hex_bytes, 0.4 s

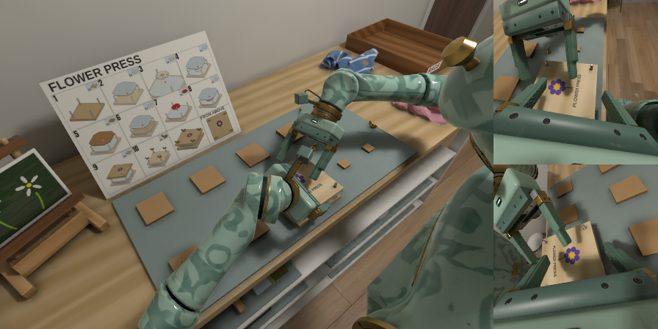R 103 517 486, -51 64 -58, -59 23 77, 104. L 117 517 414, 51 63 59, 59 25 -77, 104. Base. Camera 595, -2 73 69, 100 3 0

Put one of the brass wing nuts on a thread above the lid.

80184964476D4FC7296B88A57137AE6E486D6D66AC800800800
